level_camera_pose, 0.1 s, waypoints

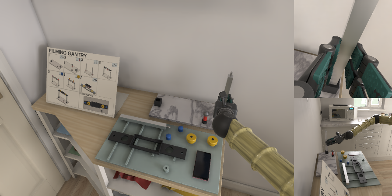R 312 627 684, 30 32 90, 95 0 -32, 19. Camera 765, -3 66 75, 100 5 0
R578657421530532590595500468019

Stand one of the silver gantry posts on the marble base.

R578659421530532590595500468000
